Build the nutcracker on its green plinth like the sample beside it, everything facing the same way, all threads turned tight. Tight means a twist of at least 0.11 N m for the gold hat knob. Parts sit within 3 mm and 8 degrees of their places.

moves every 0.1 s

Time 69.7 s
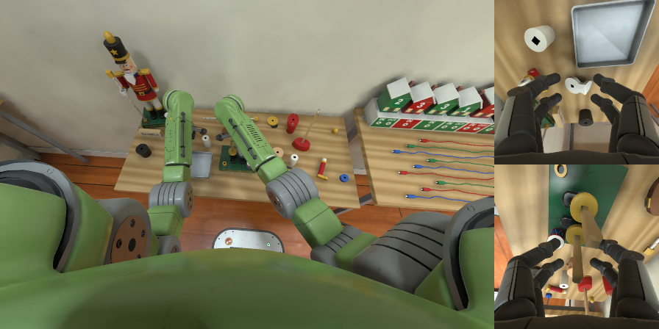C565 R500670350520598504483499599047t519468646i518531647m482531646r482470646e527608282 L434674360480598503482500402049t519532647i518468646m482468647r482532647e451623281

R538482495501511504500 L534488525
R554491494501515506500 L537491528
R561497494501517506500 L535496526
R563502494501519506500 L521506518
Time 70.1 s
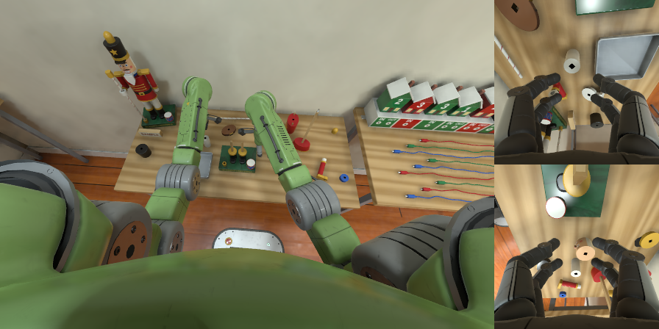C565 R521667348512599503505497600048t519467646i518532647m482532646r482468647e538608275 L447672372479598503482499402049t519532647i518468646m482468647r482532647e454618292

R562502494501519506500 L507513508
R562503494500519506500 L500511501
R560504494500519506500 L499504499
R555508494500517505500 L499500499501500500500
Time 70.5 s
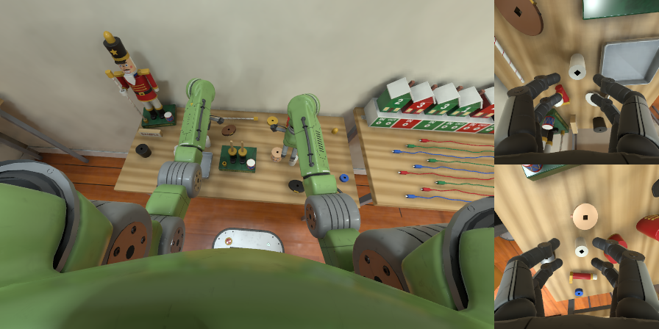C565 R547669347503600501533498595048t519467646i518532647m482532646r482468647e548610269 L448676373480598503482500402049t519532647i518468646m482468647r482532647e455618294

R547513495500513504500 L500499499
R530517497499508502500
R514518499500504500500
R503512499500502499500
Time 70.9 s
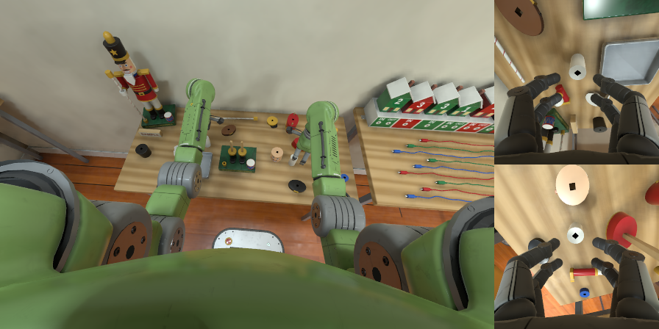C565 R557676346500600500543500590048t519467646i518532647m482532646r482468647e552612269 L448675373479598504482500402049t519532647i518468646m482468647r482532647e455618294

hold
hold
hold
hold
hold
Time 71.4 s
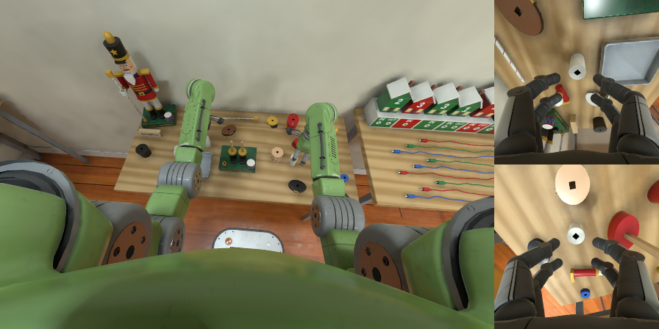C565 R557676346500600500543500590048t519467646i518532647m482532646r482468647e552612269 L448675373479598504482500402049t519532647i518468646m482468647r482532647e455618294

L498507499
L497514499
L496518499
L496518499t500497500i500502501m500503500r500496500
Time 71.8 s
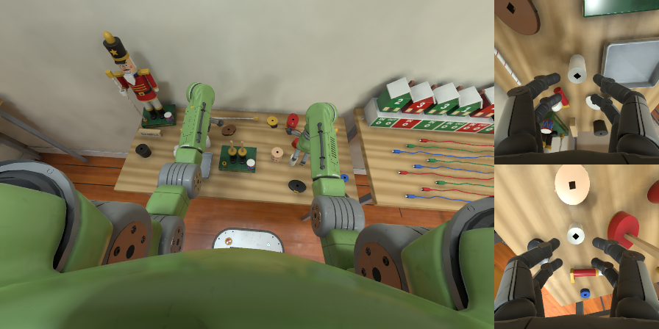C565 R557676346500600500543500590048t519467646i518532647m482532646r482468647e552612268 L447680373479598503482500402049t519532647i518468646m482468647r482532647e455620294

L496516499t500491500i500508501m500509500r500491500
L497512500t500487500i500512500m500513500r500487500
L498506499t500492500i500509500m500508500r500492500
Lt500495499i500507498m500507498r500493498
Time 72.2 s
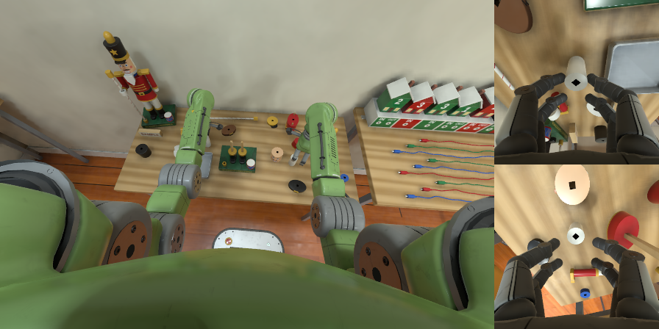C565 R557676346500600500543500590048t519467646i518532647m482532646r482468647e552612268 L445686373479598503482500402030t519522647i518476647m482478647r482521647e454621294

Lt500493497i500511496m500510496r500490496
Lt500490496i500515495m500512495r500488495
Li500513496m500509497r500491497
Lt500490497i500514496m500506499r500494499
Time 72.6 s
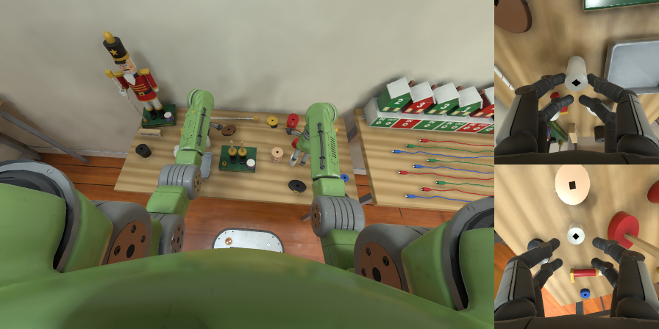C565 R557676346500600500543500590048t519467646i518532647m482532646r482468647e552612268 L445686373479598504482500402028t519521646i518477646m482489642r482510643e454621293

Lm500502500
L500498499
L501489499
L503478498500502499500
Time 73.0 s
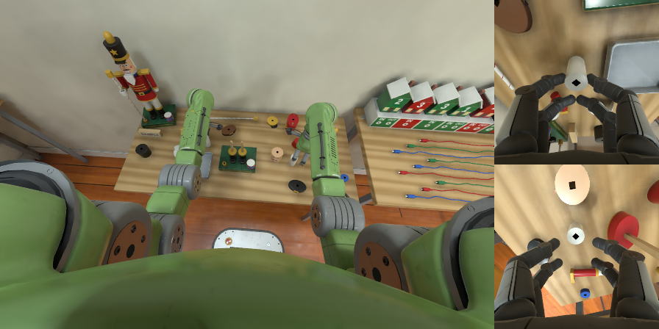C565 R557676346500600500543500590048t519467646i518532647m482532646r482468647e552612268 L445684373479598504482500402028t519521646i518477646m482491642r482507643e454621293

L508465494500507499500
L515458488500512500500
L522452484500516500500
L527451480499518500500
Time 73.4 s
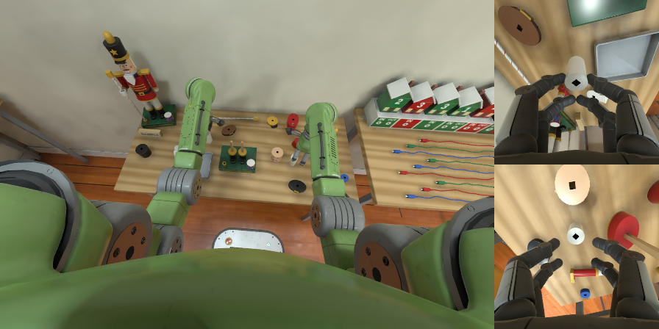C565 R557676345500600500543500590048t519467646i518532647m482532646r482468647e552612268 L451668369481598507467501405028t519521646i518477646m482491642r482507643e456618288

L531452479499520500500
L534455479499521500500
L537456479499521500500
L539459479499520500500
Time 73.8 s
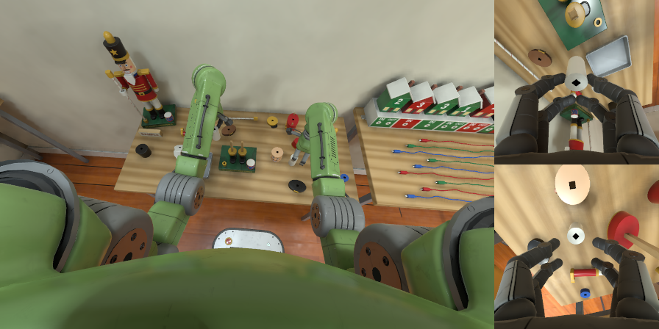C565 R557676346500600500543500590048t519467646i518532647m482532646r482468647e552612269 L465649361484598513441501419028t519521646i518477646m482491642r482507643e459613282

L539465480499517500500
L536474482499514500500
L526491488500510500500
L515505493500506500500
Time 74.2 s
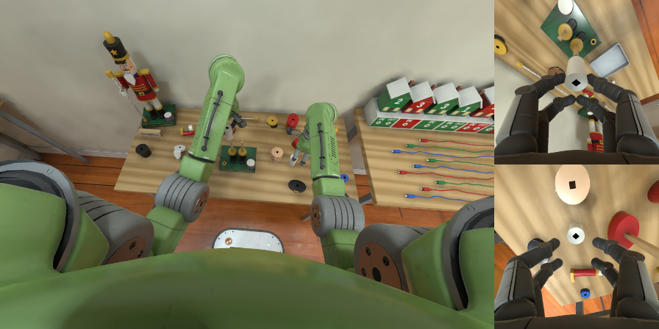C565 R557676346500600500543500590048t519467646i518532647m482532646r482468647e552612269 L479639355486598516426500433028t519521646i518477646m482491642r482507643e463608279

L505509497
hold
L500500499
hold
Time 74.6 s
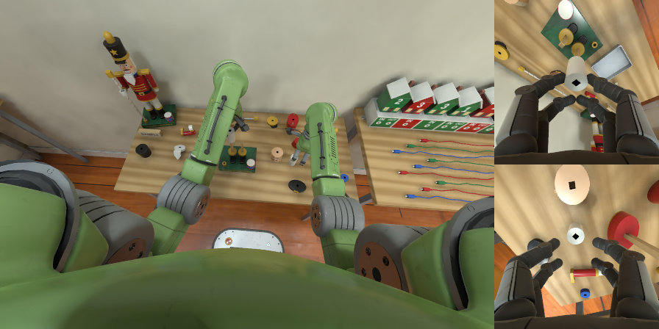C565 R557676346500600500543500590048t519467646i518532647m482532646r482468647e552612269 L481641354486598516425500434028t519521646i518477646m482491642r482507643e463609278

hold
hold
L499502498
L498504497499500501500
L498505498
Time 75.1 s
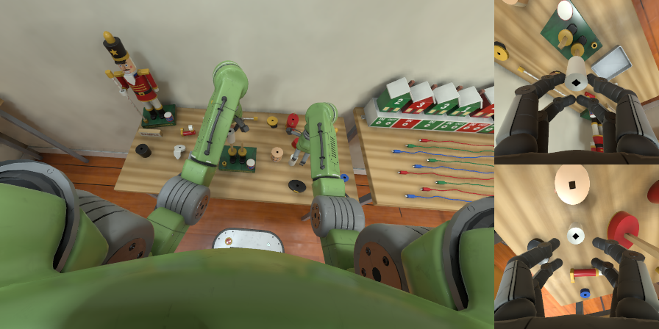C565 R557676346500600500543500590048t519467646i518532647m482532646r482468647e552612269 L480642354486598515425499434028t519521646i518477646m482491642r482507643e463610278

L500504499
L500503499
L500503499
L499504499
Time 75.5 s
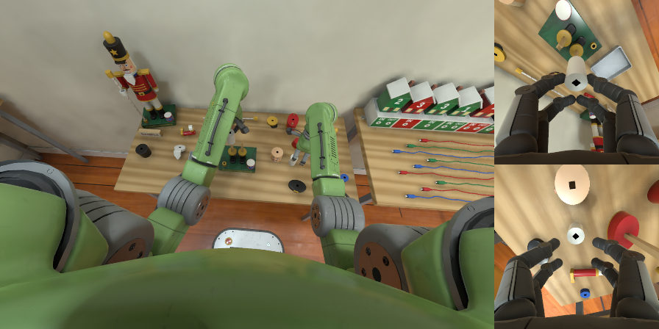C565 R557676346500600500543500590048t519467646i518532647m482532646r482468647e552612269 L480644354485598515425499434028t519521646i518477646m482491642r482507643e463610278

L499505499
L500507499
L500510499
L500515499
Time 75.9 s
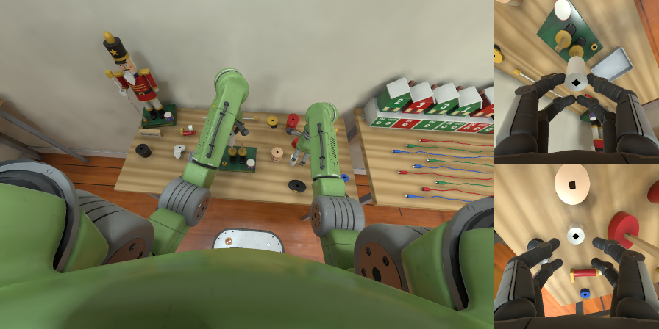C565 R557676346500600500543500590048t519467646i518532647m482532646r482468647e552612269 L480647354485598515425499434028t519521646i518477646m482491642r482507643e463612277

L500520498
L499525499
L499529499
L500524499
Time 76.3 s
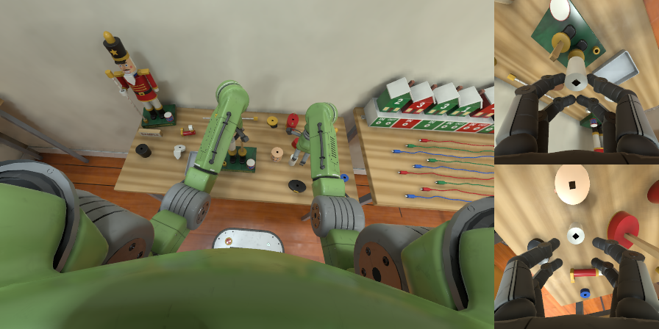C565 R557676346500600500543500590048t519467646i518532647m482532646r482468647e552612269 L480657354485598515425499434028t519521646i518477646m482491642r482507643e462617276

L500515499
L500508499
L500504499
L500502498
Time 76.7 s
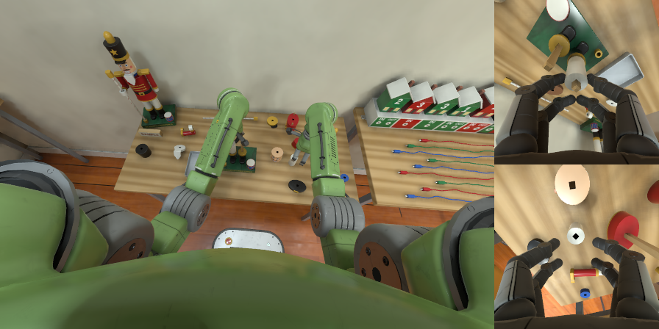C565 R557676346500600500543500590048t519467646i518532647m482532646r482468647e552612269 L480662354485598515425499434028t519521646i518477646m482491642r482507643e462620275

L500502499
hold
hold
hold
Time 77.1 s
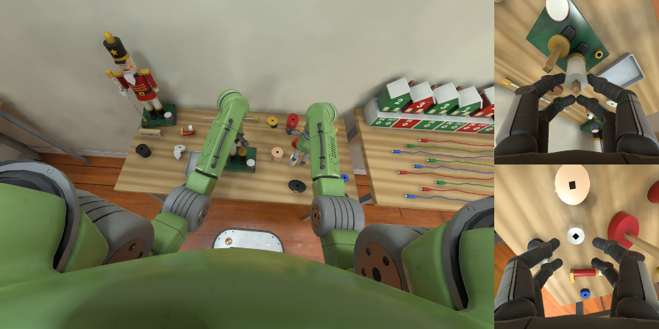C565 R557676346500600500543500590048t519467646i518532647m482532646r482468647e552612269 L480663354485598515425499434028t519521646i518477646m482491642r482507643e462620275

R500507499 L500499499t500493498i500511497
R500514499 L500498499t500497499i500504499
R500519499 Lt500501500i500499500r500501500
R500519499501500500500t500503500i500497500m500497500r500503500 Lt500501500i500499500m500498500r500502500
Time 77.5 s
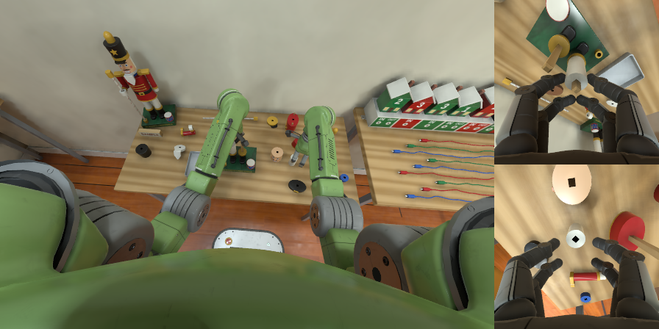C565 R557681346500600500543500590048t519467646i518532647m482532646r482468647e552614269 L480663354485598515425499434030t519522647i518476647m482491642r482507643e462620275

R500517498t500508500i500491500m500492500r500509500 Lt500502500i500498500m500497500r500503500
R500512498t500512500i500488500m500488500r500512500 Lt500502500i500498500m500496500r500503500
R500506499t500509500i500492500m500492500r500508500 Lt500505500i500495500m500491502r500509502
Rt500504499i500494498m500494498r500506498 L499498499t500505500i500494500m500486503r500515503
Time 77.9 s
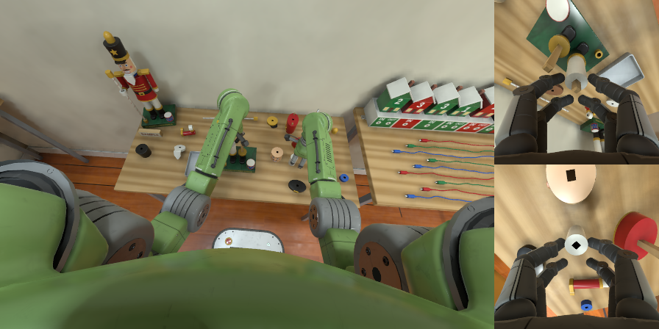C565 R558687345500600500543500590030t519477647i518523647m482522647r482478647e552616269 L480663354485598515425499434036t519525647i518473647m482487643r482512643e462620275

Rt500506498i500489496m500491497r500509497 L500489499i500497500m500486503r500515503
Rt500508497i500486495m500489496r500512496 L499481500501502500500t500500499i500501500m500492502
Rr500509497 L491482511501511499500t500505500i500497500m500490501r500510501
Rt500510497i500486496m500494498r500506498 L482489523502520498500t500510500i500491500m500487501r500513501
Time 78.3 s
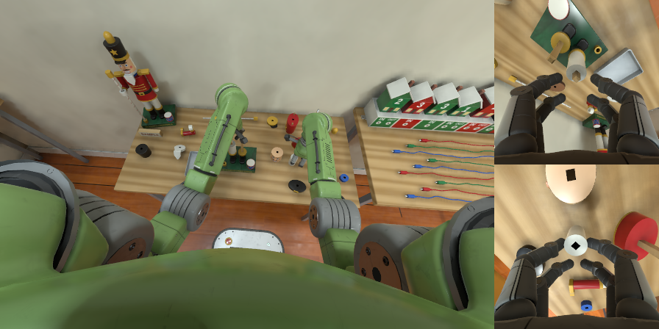C565 R558687345500600500543500590028t519478646i518522646m482513643r482487643e552616269 L480658354486598516423500436041t519528646i518471647m482474646r482526646e461618276

Rm500497500 L477497530503526498500t500515500i500485500m500483501r500517501
R499498500 L476504530504529499500
R498489500500499500500r500501500 L478507529505530499500i500493500
R495477499500497500500 L479507527506530500500
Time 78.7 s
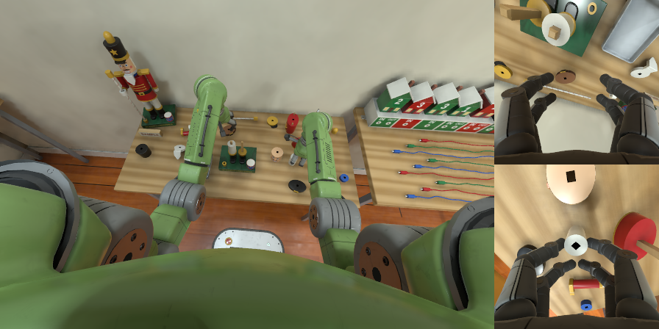C565 R557685345500600500542500591027t519478646i518522646m482509643r482491642e552616268 L470658368498597524403504475071t519543646i518457647m482457647r482543647e458621281

R485467499500491500500 L479507526507530500500
R474461500500484500500 L479507525508529501500
R463459501500478500500 L480507524509527501500
R456459502499474500500e489491508 L482507522508524502500e494503504
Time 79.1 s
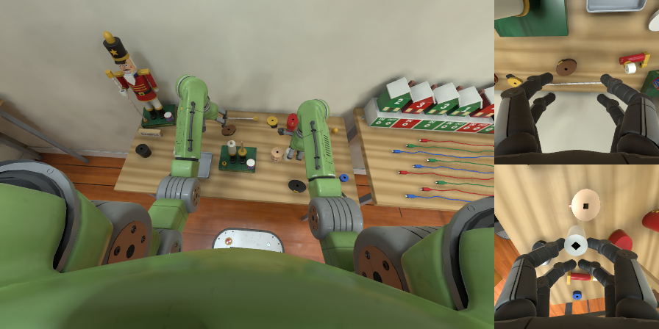C565 R550673346500600501527499596027t519478646i518522646m482509643r482492642e550610268 L463660378507595531401504512072t519544646i518456647m482457647r482544647e453624285

R452461502499472500500e487492512 L486506518507518502500
R452462503499470500500e486485513 L490504513505512501500
R451463504499470501500 L495501507503506500500
R450463506500470501500 L498500501501502500500
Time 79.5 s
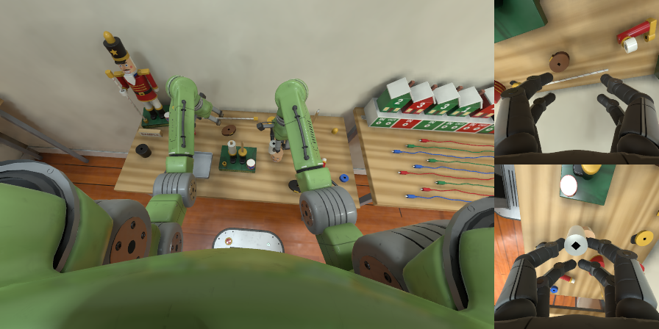C565 R528655347501600500482500598027t519478646i518522646m482509643r482492642e544605272 L458663386514592536407500536072t519544646i518456647m482457647r482544647e451624288

R450466507500471501500
R450467509500472500500
R452473510499476500500 L501499499
R457480509500480501500
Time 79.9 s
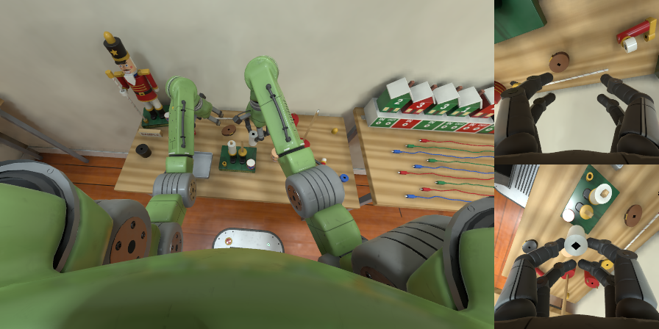C565 R507642351501600500445500584027t519478646i518522646m482509643r482492642e535597281 L458663386514592536407500536072t519544646i518456647m482457647r482544647e451624288

R470494506500487501500
R484507503500493501500
R494508500500497501500
hold
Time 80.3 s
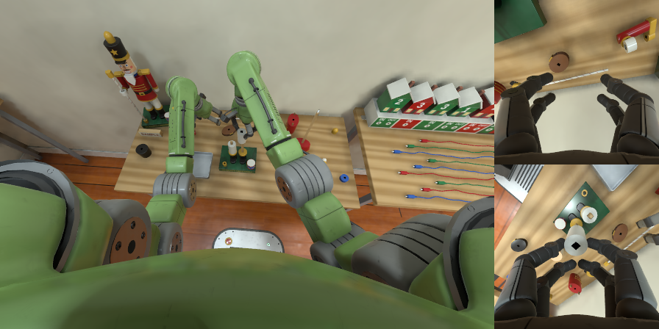C565 R498642353500600499434500575027t519478646i518522646m482509643r482492642e531596285 L458663385514592536407500536072t519544646i518456647m482457647r482544647e451624288

hold
hold
R501503499
R502506499500500499500
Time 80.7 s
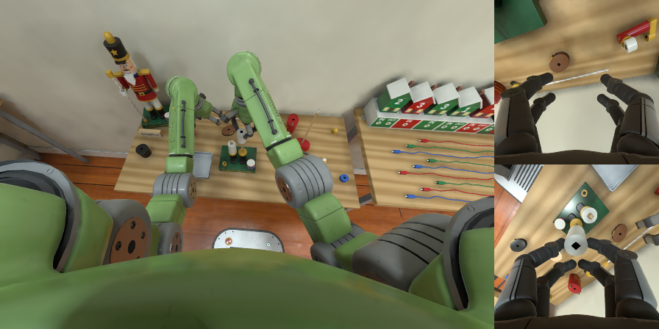C565 R498642353500600500434500575027t519478646i518522646m482509643r482492642e531596285 L458663385514592536407500536072t519544646i518456647m482457647r482544647e451624288

R502506499
R501504499
R501503498
R501503498
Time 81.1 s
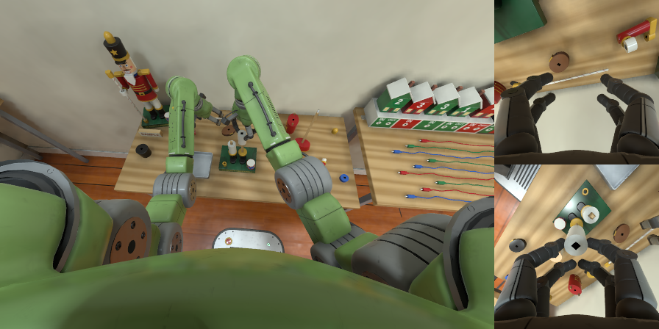C565 R498645353501600500434501575027t519478646i518522646m482509643r482492642e531597285 L458663385514592536407500536072t519544646i518456647m482457647r482544647e451624288

R500504499
R500505499
R501507499
R501510499e500502500 Le500506503
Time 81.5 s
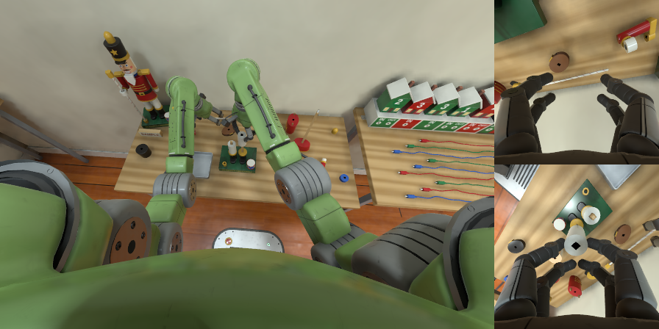C565 R498647353501600500434501575027t519478646i518522646m482509643r482492642e531599284 L458663385514592536407500536072t519544646i518456647m482457647r482544647e451624288

R501515499
R501519499
R501525499
R501529499
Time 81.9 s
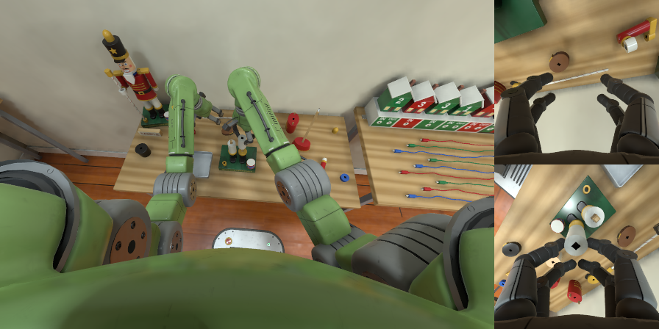C565 R498654353501600500434501575027t519478646i518522646m482509643r482492642e531601284 L458662385514592536407500536072t519544646i518456647m482457647r482544647e451624288

R501524498
R501515499
R501508499
R501504499
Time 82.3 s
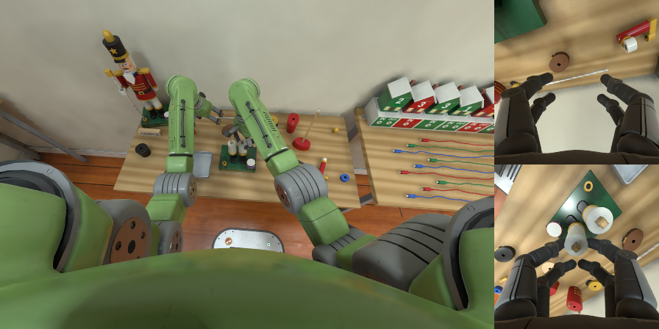C565 R498662353501600500434501575027t519478646i518522646m482509643r482492642e531605284 L458662385514592536407500536072t519544646i518456647m482457647r482544647e451624288

R501503499
R501502499
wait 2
Rt500505498i500493498
R501499499t500499500i500499500
Ri500501500m500501500r500499500
Rt500498500i500501500m500502500r500498500
Rt500498500i500502500m500503500r500497500
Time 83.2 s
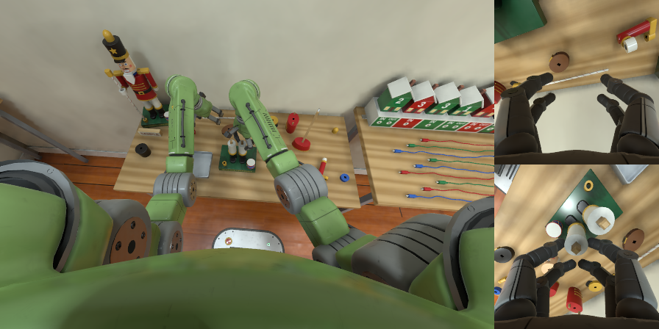C565 R499663353501600500434501575031t519476646i518523647m482510643r482491642e531605283 L458662385514592536407500536072t519544646i518456647m482457647r482544647e451624288

Rt500497500i500502500m500504500r500496500
Rt500495500i500506500m500513502r500487502
R500497499t500497500i500505500m500514503r500485503
R500486499i500503500m500513503r500487503
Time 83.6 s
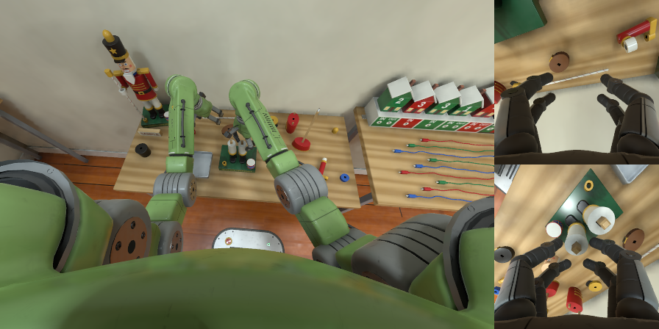C565 R499663353501600500434501575040t519472646i518528647m482520644r482480644e531605283 L458662385514592536407500536072t519544646i518456647m482457647r482544647e451624288

R500473499t500499500i500501500m500508502r500491502
R500457498500497499500t500493500i500506500m500511501r500489502
R502450498501493498500t500488500i500512500m500514501r500486501
R509463495503486497500t500486500i500514500m500515500r500485500
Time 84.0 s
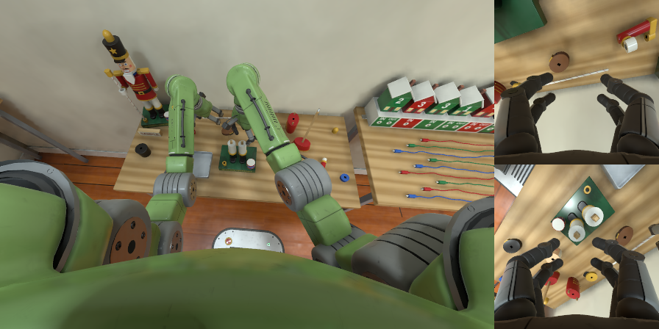C565 R499647353502600501431501572053t519465646i518534647m482534647r482467647e531597284 L458662385514592536407500536072t519544646i518456647m482457647r482544647e451624288

R520485492505478495500
R539499492507473495500r500494500
R557503495508470495500
R565501496509470496500
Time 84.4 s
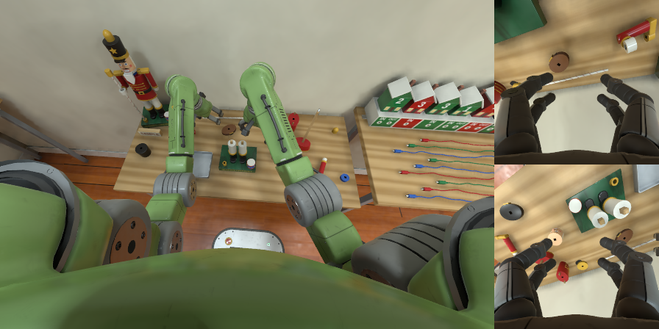C565 R513644351506599512410500543071t519456646i518544647m482543646r482456646e538603275 L458662385514592536407500536072t519544646i518456647m482457647r482544647e451624288

R565498496510469496500
R564496497510469497500
R562496497510469498500
R560496497510469500500
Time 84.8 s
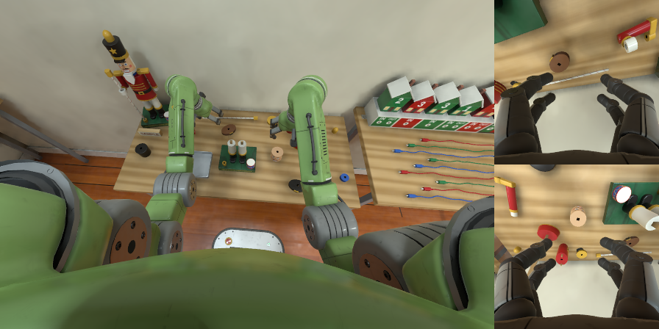C565 R539643351499596528400500499072t519456646i518544647m482544646r482456647e548613263 L458662386514592536407500536072t519544646i518456647m482457647r482544647e451624288

R560497498510469501500
R561499499510469502500
R560504502510469502500
R553518510510469503500
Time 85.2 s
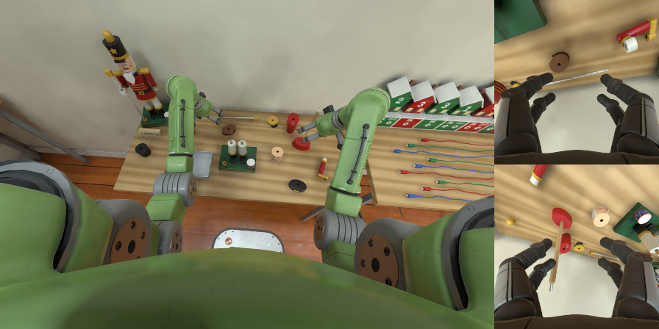C565 R564643351481591537410499456072t519456646i518544647m482544646r482456647e556618261 L458662386514592536407500536072t519544646i518456647m482457647r482544647e451624289

R542534517509469505500
R526547524508469506500
R511554528507470506500
R501555528506473506500
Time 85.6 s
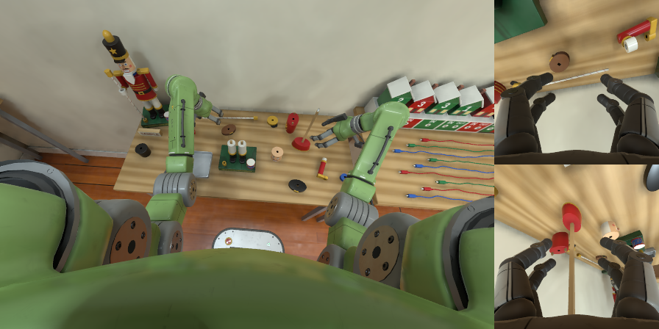C565 R575660361456584533439499421072t519456646i518544647m482544646r482456647e567621273 L458662386514592536407500536072t519544646i518456647m482457647r482544647e451624288

R495551524505477506500
R490540517504484504500
R487528510502491501500
R490515504501496500500
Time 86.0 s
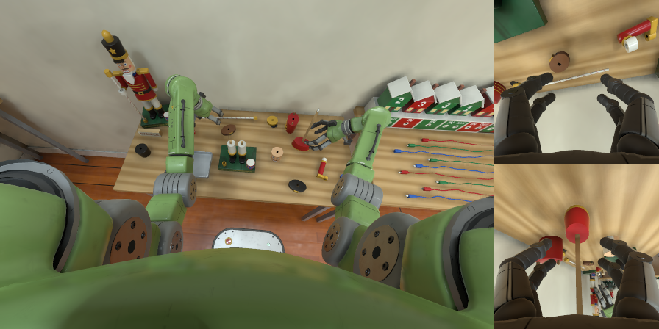C565 R572677368443579524460499408072t519456646i518544647m482544646r482456647e572621284 L458662385514592536407500536072t519544646i518456647m482457647r482544647e451624288

hold
hold
hold
hold
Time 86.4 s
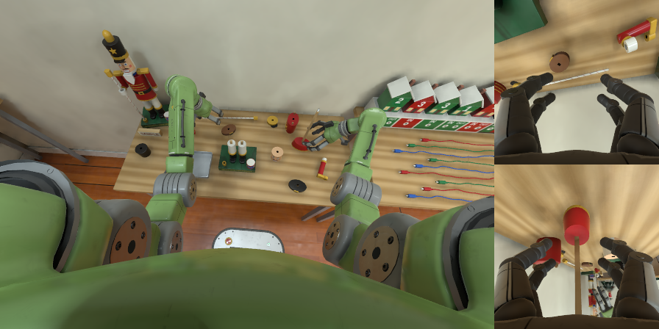C565 R571679369443578524461500408072t519456646i518544647m482544646r482456647e572621285 L458662385514592536407500536072t519544646i518456647m482457647r482544647e451624288

hold
R498499500
hold
hold
hold
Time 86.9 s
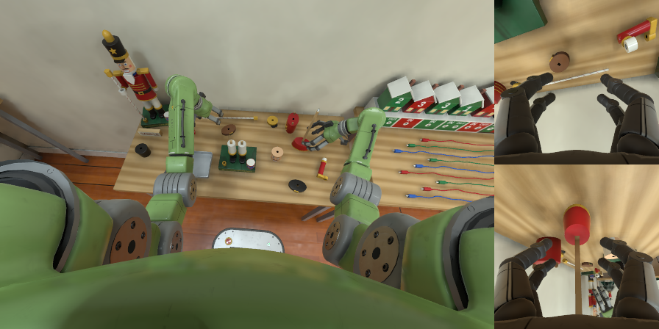C565 R571679369443579524461500408072t519456646i518544647m482544646r482456647e572621285 L458662385514592536407500536072t519544646i518456647m482457647r482544647e451624288

R495506501 L501487497500502500500
R490513503 L504475492500504500500
R486517504 L513469477498512500500
R486517504500500499500t500503500i500497500m500497500r500503500 L523473461496520500500
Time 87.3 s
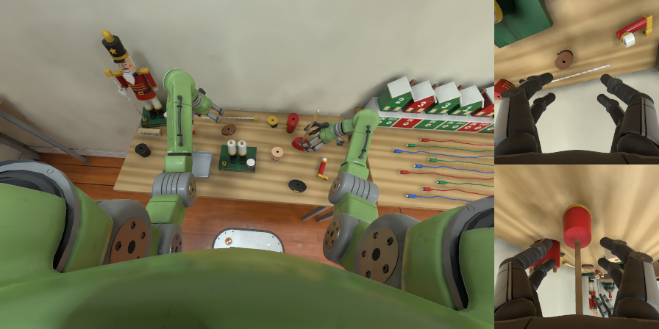C565 R569682370443578524461500408072t519456646i518544647m482544646r482456647e571622286 L459655383516592535408500540072t519544646i518456647m482457647r482544647e451622287

R487515503t500509500i500492500m500491500r500508500 L530479449496526499500
R490512502t500512500i500488500m500488500r500512500 L533485444496530498500
R494507501t500512500i500488500m500488500r500512500 L534490441497533496500
Rt500502500i500497500m500497500r500503500 L534492441497533495500
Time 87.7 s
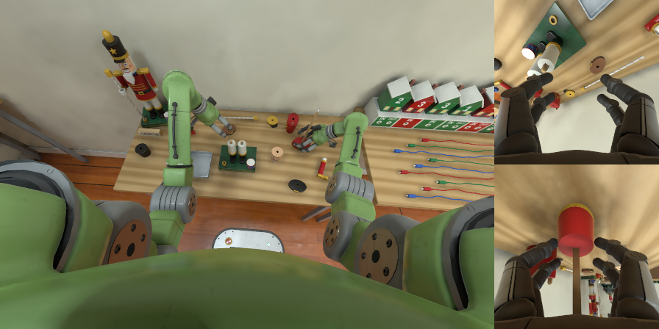C565 R564689372443579524461500408050t519467647i518534647m482533646r482467647e569623287 L474647359530593521434504575072t519544646i518456647m482457647r482544647e453621276

Rt500505499i500492499m500492499r500508499 L534495441498533494500
Rt500510497i500484496m500486496r500514496 L535498441499533493500
Rt500514497i500480495m500482495r500518495 L537505443500533492500
L540513447501531490500
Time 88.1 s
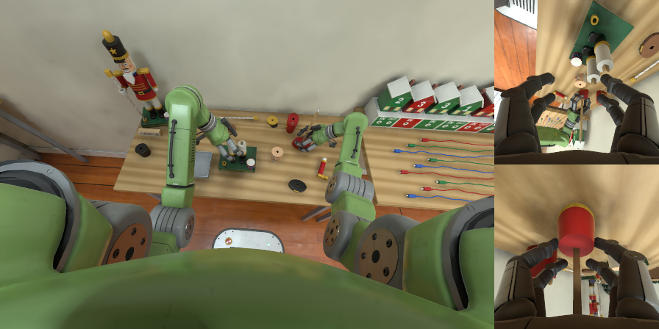C565 R564689372443579524461500408048t519468646i518532646m482523644r482477644e569623287 L487645338542591506470508595072t519544646i518456647m482457647r482544647e453621263

Rt500517496i500477494m500490498r500510498 L542521450502529489500
Rm500495499r500505499 L542525452502528489500
Rt500515497i500479495m500499501r500501501 L539523453502525490500
R499497499t500512498i500482496m500504502r500496502 L535520455503520490500
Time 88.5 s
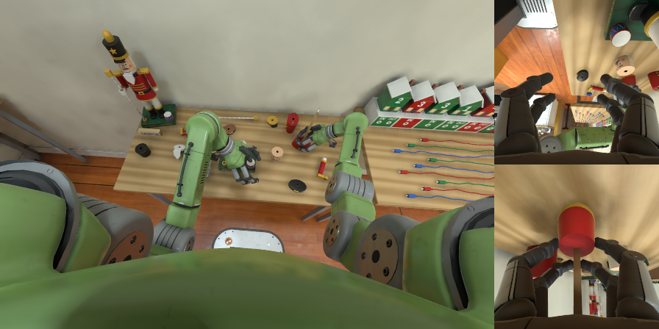C565 R564689372443579524461500408047t519469646i518532646m482511641r482488642e569623288 L507655316554583488515504599072t519544646i518456647m482457647r482544647e453627253

R497487498t500510498i500485497m500507502r500493502 L528515462502515492500
R493476497500499500500t500508498i500488498m500508502r500492502 L519511472501510494500
R482466495500497500500t500507499i500491499m500508502r500492502 L510505484
R469460492500496500500 L503502494500502498500
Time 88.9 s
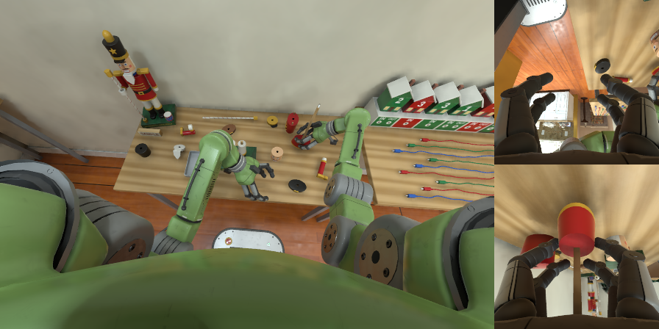C565 R560681371443579523463500407048t519469647i518533647m482519644r482480644e567623285 L516659304558579481530500595072t519544646i518456647m482457647r482544647e450630247

R457458490500495500500t500509498i500486497m500500501r500500501
R450460488500494500500t500511498i500483496m500496499r500504499
R448461487500493500500m500495498r500505498 L499500499
R448462487499492501500i500484497m500497499r500503499
